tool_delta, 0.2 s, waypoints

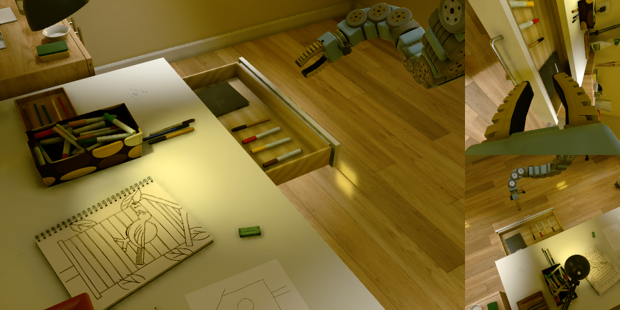R 217 809 1345, -80 50 -33, -47 -87 -18, 36. Camera 947, 0 66 75, 100 1 0

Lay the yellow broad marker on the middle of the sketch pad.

R513512508498501518499
